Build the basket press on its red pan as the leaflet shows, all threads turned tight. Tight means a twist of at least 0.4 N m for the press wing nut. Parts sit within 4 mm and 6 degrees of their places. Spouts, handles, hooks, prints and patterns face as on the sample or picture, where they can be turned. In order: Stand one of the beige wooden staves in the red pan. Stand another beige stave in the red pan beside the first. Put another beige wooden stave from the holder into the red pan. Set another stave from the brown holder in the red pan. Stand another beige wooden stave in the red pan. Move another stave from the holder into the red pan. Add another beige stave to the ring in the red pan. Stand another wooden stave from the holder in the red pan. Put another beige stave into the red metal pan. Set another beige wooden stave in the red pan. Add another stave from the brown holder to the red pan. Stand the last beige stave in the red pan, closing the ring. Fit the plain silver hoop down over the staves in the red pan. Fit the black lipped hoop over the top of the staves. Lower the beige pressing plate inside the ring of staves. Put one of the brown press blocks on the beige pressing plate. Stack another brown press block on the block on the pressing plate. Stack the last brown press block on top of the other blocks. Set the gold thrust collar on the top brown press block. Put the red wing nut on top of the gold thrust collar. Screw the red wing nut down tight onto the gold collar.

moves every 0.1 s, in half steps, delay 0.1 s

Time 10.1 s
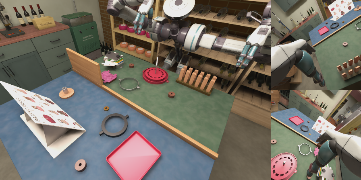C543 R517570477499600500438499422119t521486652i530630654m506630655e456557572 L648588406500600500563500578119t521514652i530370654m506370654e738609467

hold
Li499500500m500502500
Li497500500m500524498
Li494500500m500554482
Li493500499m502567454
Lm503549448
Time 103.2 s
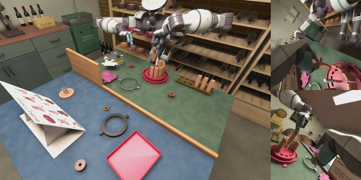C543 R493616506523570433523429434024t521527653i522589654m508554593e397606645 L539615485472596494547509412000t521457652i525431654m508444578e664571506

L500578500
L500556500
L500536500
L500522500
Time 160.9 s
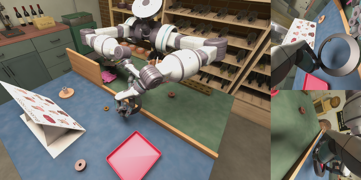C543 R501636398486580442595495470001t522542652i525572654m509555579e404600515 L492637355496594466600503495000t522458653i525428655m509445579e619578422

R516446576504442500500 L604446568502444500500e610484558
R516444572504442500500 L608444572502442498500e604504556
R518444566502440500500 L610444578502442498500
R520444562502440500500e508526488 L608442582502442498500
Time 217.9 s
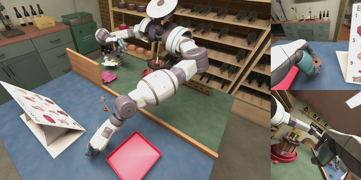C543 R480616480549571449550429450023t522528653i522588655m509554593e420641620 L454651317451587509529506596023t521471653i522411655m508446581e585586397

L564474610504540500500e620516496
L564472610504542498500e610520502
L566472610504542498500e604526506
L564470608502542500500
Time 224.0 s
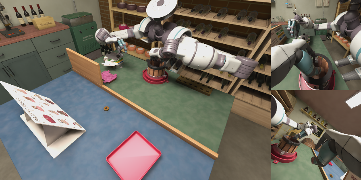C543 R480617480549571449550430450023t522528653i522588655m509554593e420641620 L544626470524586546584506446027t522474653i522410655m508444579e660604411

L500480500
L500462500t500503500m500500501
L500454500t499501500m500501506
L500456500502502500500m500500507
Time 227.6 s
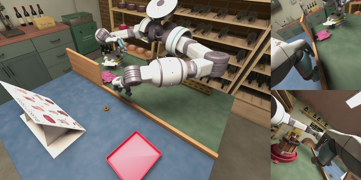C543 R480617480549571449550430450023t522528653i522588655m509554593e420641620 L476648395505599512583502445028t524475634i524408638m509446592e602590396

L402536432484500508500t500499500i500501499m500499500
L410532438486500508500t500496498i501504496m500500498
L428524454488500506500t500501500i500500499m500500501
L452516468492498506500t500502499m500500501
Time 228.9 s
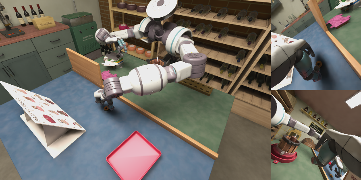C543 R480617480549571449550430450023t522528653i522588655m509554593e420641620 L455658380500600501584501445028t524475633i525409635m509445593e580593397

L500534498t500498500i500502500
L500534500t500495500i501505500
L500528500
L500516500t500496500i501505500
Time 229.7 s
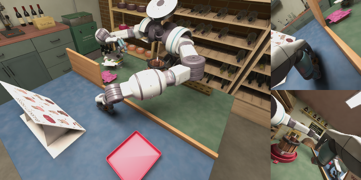C543 R480617480549571449550430450023t522528653i522588655m509554593e420641620 L455666380500600501584501446017t524469633i526418636m509445593e580596396

Lt500499499i500502499m500500499
L502498500t501497499i501503498m500501496
L506482506t501495499i501504498
L516462516500504500500t500496499m500500496e522492498
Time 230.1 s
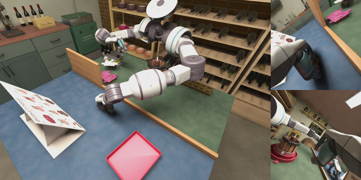C543 R480617480549571449550430450023t522528653i522588655m509554593e420641620 L455665380500600502584501446016t525468633i526419635m509446590e581596396

L536448538498508502500t500495498i501506498m500500496e544482494
L556444560500512500500m500500496
L572440574500516500500m500500496
L578438580502518500500m500500496
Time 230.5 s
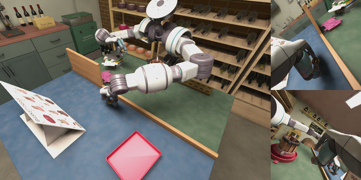C543 R480617480549571449550430450023t522528653i522588655m509554593e420642620 L466654390499600500579501439015t525467633i526418635m509446585e593591395

L580438582502518498500
L578438582502518498500m500500496
L578440584502520498500
L580444584502520498500e566498506
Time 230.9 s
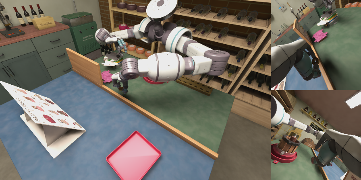C543 R480617480549571449550429450023t522528653i522588655m509554593e420642620 L480643405499600500572501431014t525467633i526418635m509446581e605588396

L582446586502518498500m500499498
L584450586504518498500
L584454588504520498500
L584458590502520498500
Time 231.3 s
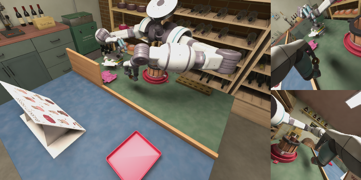C543 R480617480549571449550430450023t522528653i522588655m509554593e420641620 L499631425499600500561501421015t525467633i526418635m509445579e623587399

L586462590502520498500
L588466590502520498500e554512512
L588470590504522498500
L588474592504522498500
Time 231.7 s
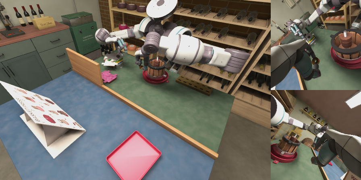C543 R480617480549571449550430450023t522528653i522588655m509554593e420641620 L517623444499600500549501413015t525467633i526418635m509445579e635589401

L588476594502520498500
L586478594502520496500
L582480586502520496500
L574484576502518498500e528512510
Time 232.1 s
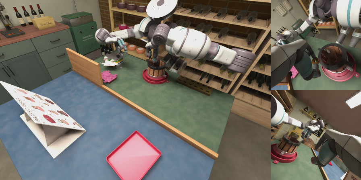C543 R480617480549571449550430450023t522528653i522588655m509554593e420641620 L534619462499600500536500407015t525467633i526418635m509445579e644589405

L556488558502514498500
L538492540504510498500
L518496520
hold
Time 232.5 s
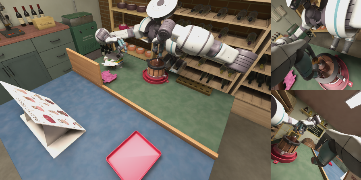C543 R480617480549571449550430450023t522528653i522588655m509554593e420641620 L543617471499600501529501404015t525467633i526418635m509445579e648591406

hold
L500500500
hold
hold
L500500500
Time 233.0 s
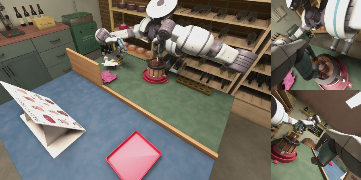C543 R480617480549571449550430450023t522528653i522588655m509554593e420641620 L543617472500600501529501404015t525467633i526418635m509445579e647591406

L502506498502500498500
L502510496
L502512496502500498500
L500510498
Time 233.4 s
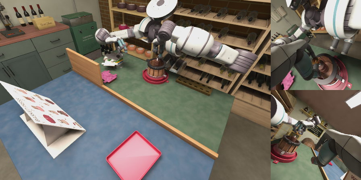C543 R480617480549571449550430450023t522528653i522588655m509554593e420641620 L544619471501600503529502404015t525467633i526418635m509445579e648592406

L500512500
L500512500
L500500500
hold
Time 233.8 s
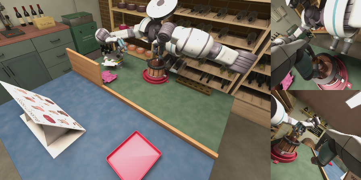C543 R480617480549571449550430450023t522528653i522588655m509554593e420641620 L544620471501600503529502404015t525466632i526418635m509445579e648592406

hold
L500500500
hold
hold
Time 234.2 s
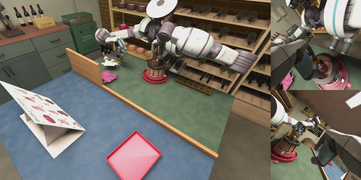C543 R480617480549571449550430450023t522528653i522588655m509554593e420641620 L544620471501600503529502404015t525466633i526418635m509445579e648592406

L500494500
L500488500
hold
hold
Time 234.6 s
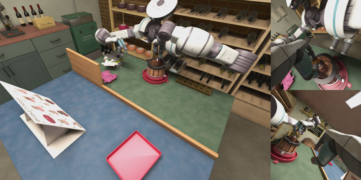C543 R480617480549571449550430450023t522528653i522588655m509554593e420641620 L544618471501600503529502404015t525466633i526418635m509445579e648592406

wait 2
L500504500498500498500
L500508498
L498510498
L500512498
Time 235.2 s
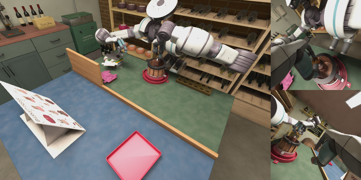C543 R480617480549571449550430450023t522528653i522588655m509554593e420641620 L544619471502600502529501404015t525466633i526418635m509445579e647592406

L500510500
hold
hold
hold
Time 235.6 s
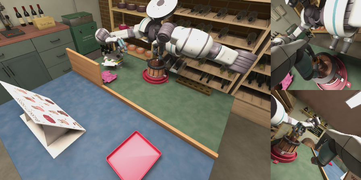C543 R480617480549571449550430450023t522528653i522588655m509554593e420641620 L544621471502600502529501404015t525466633i526418635m509445579e648592406

L500516500
L500530500
L500530500
L500520500
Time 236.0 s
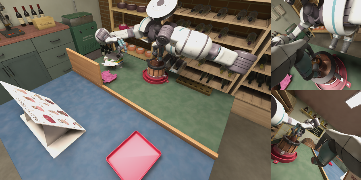C543 R480617480549571449550430450023t522528653i522588655m509554593e420641620 L544625471502600502529501404015t525466633i526418635m509445579e648593406

L500510500
hold
hold
R490498512504510502500t500499500i500501500 Lt500498499i500504499
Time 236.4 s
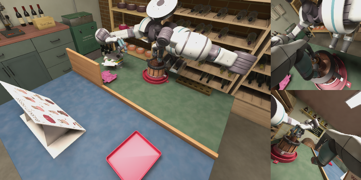C543 R480617480549571449550430450023t522528653i522588655m509554593e420641620 L544627471502600502529501404015t525466633i526418635m509445579e649594406

R478494526510522504500 L500498500t500500499i500501500
R464490546516536506500 Lt500501500i500499500
R454488560522546508500 L500498502t500501500
R446486568524554510500e530392624 Lt500501500i500499499
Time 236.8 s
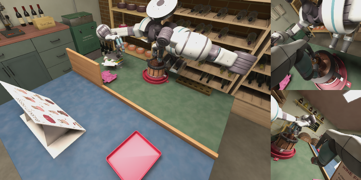C543 R472616488534578448539438432024t521527653i523589655m509554593e422628637 L544627471502600502529501404017t525468633i526416636m509445579e649594406

R442486570526558510500e538400614 L500496500t500502500
R440492572528560508500e542422594 L500480500t500503500i500497500
R438498572530562506500e540440578 L498460496502498500500t500502500i500498500
R438508570530562502500 L484454472510486506500t500503500i500496500m500501505
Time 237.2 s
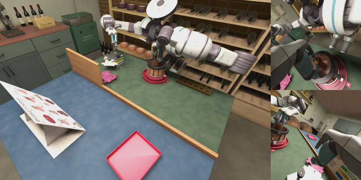C543 R459615503509589455508455411024t521527653i523589655m509554593e430611658 L543622470502600502530502405021t525470633i526414635m509445579e648593406

R436516568530560500500 L470460446522472512500m500502509
R436526566530560496500 L460478420530458520500i499498500m500501511
R436534566530560494500 L454494408536452524500
R436544566530560492500 L450502406536448526500m500499505
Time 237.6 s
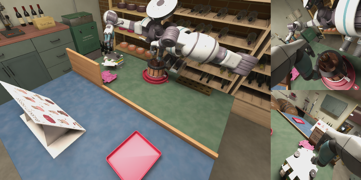C543 R445620518496596473468473409024t521527653i523589655m509554593e435607665 L535617457487597520552524418023t525472633i525412635m509447590e658601410

R434552566530560490500 L450504408534448530500m500499503
R434564564530558488500 L450506410530448534500
R440578560528552488500e498506496 L452508412528448536500
R456590544522540492500e500508502 L454506418524452536500
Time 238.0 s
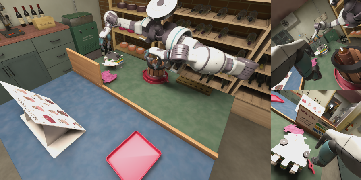C543 R432632532498600493433493427024t521527653i523589655m509554593e436608667 L523617439457585532568553450024t525472633i525411635m509446592e670612417

R474594528514526496500 L460504428518456534500
R488578512508512498500 L468504446514466526500e530518522
R496556504 L478504464508476518500e518506514
R500528500 L488504482504486510500
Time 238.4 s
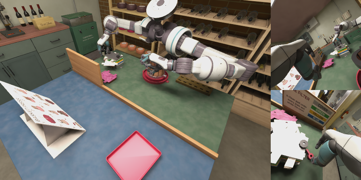C543 R428647536500600499424499435024t521527653i523589655m509554593e437610668 L516617427437573528567569472024t525472633i525411635m509446592e674616421

R502512500
hold
hold
hold
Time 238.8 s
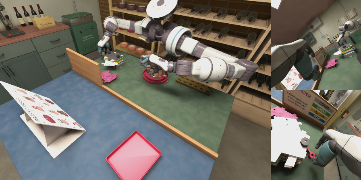C543 R428649536499600499424499435024t521527653i523589655m509554593e437611668 L515617425434570526566571476024t525472633i525411635m509446592e676616422

hold
R498512502502498500500
R498526502502496500500
R498534502
R498536500t500501500i500499500
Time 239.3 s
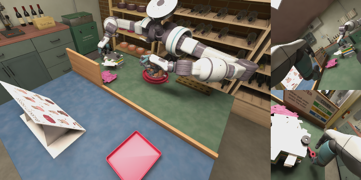C543 R428653536499600500425500433024t521527653i523589655m509554593e437612669 L515617425434570526566571475024t525472633i525411635m509446592e676616422

R500534500t500504500i500496500
R500528500
R500516500t500504500i500495500
Rt500503500i500495500
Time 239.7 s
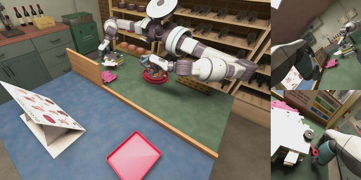C543 R428659536499600500425500433018t522531653i523585655m509554593e438613669 L515617425434570526566571475024t525472633i525411635m509446592e676616422

Rt500503500
Rt500503500i501495500
Rt500503500i501495500
Rt500498500i501495500
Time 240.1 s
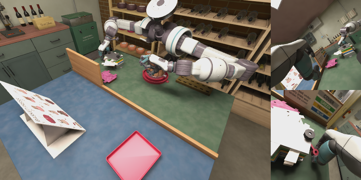C543 R428659536499600500425500433013t522534653i523580655m509554593e438613669 L515617425434570526566571475024t525472633i525411635m509446592e676616422

Rt500503499i500497499m500500499
Rt501510498i501491497m500500497
Rt502518496i502487496m500499496
Rt501518496i502486496m500500496
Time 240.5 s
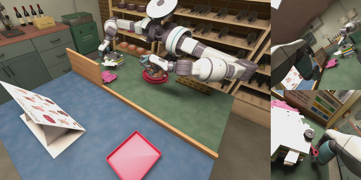C543 R428659536499600500425500433012t522534653i523578654m509554591e438613669 L515617425434570526566571475024t525472633i525411635m509446592e676616422

Ri502484495m500500496
R500496500t502517496m500500496
R500480500m500500496
R500458500m500500496
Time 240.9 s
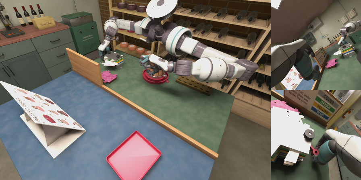C543 R428658536499600500425500433010t521536653i523578654m509554586e438613669 L515617425434570526566571475024t525472633i525411635m509446592e676616422

R500426498
R502402498500498500500m500500496
R510386488500490500500e484468478
R522384474500480500500
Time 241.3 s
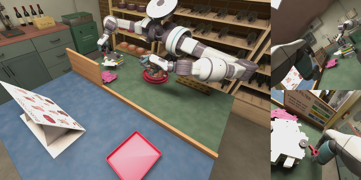C543 R428640536499600500427499431010t521536653i523578654m509554581e436609667 L515617425434570526566571475024t525472633i525411635m509446592e676616422

R538396452500464500500m500501498
R554418436502448498500
R564434422500438498500e456482422
R568444418500434500500e456482416
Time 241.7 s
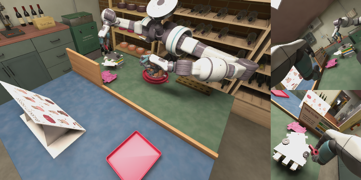C543 R439621524499600500454500411011t521536653i523578654m509555579e428604654 L515617425434571526566571475024t525472633i525411635m509446592e676615422

R572452416500434500500e456484408
R572456416500432498500e458486398
R572464416500432498500
R570472416500432498500
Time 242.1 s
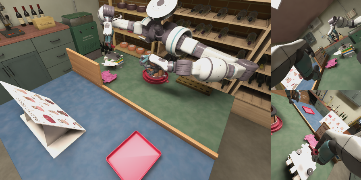C543 R453612507498600500500500400011t521536653i523578654m509555579e419601632 L515617425434571526566571475024t525472633i525411635m509446592e676616422

R570478416498434498500t504516495m500501499
R570486416498434498500e478502372
R572492416500434498500e484504364
R572498416500432498500e490512360
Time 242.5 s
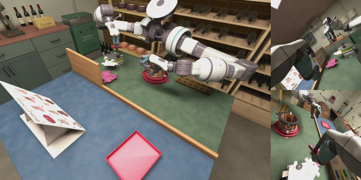C543 R468609490499600500546500411011t522536653i523578654m509556578e414601606 L515617425434571526566571475024t525472633i525411635m509446592e676616422

R570504416500434498500e498518358
R570506418500434500500e508516354
R566506424500438500500e516514362
R560506432500444500500e522512376
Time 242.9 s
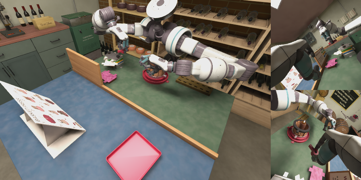C543 R482610473499600500581500442011t522536653i523578654m509556578e415605576 L515617425434571526566571475024t525472633i525411635m509446592e676616422

R546502448500458500500
R532502464500472500500
R516500482498486500500
R506500496
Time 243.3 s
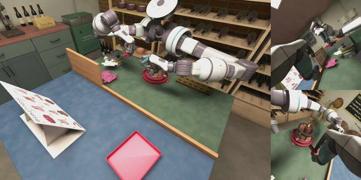C543 R490611465499600499592500462011t522536653i523578654m509556578e419606560 L515617425434570526566571475024t525472633i525411635m509446592e676616422

hold
R500500502500500500500
hold
B492500507
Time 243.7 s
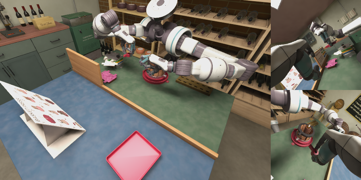C543 R490611465499600499593500462011t522536653i523578654m509556578e419606560 L515617425434570526566571475024t525472633i525411635m509446592e676616422

B479501520
B462501535
B450501546
B442501552
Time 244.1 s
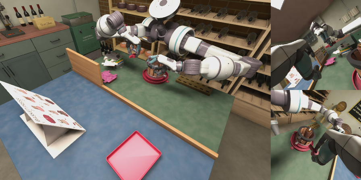C543 R509611464500600499595500470011t522536653i523578654m509556578e431606554 L538618427432571521568571481024t525472633i525411635m509446592e698616438

B442501552
B448500547
B459500538
B474500524
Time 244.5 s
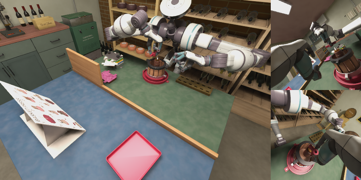C543 R543610470499600499599501484011t522536653i523578654m509556578e452606547 L576617437429570511569571491024t525472633i525411635m509446592e733616469

R492502496
hold
hold
hold
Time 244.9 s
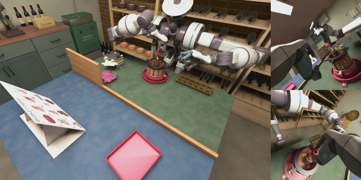C543 R544611470500600499599500485011t522536653i523578654m509556578e454606546 L579617437430571510570571492024t525472633i525411635m509446592e736616472

hold
hold
hold
hold
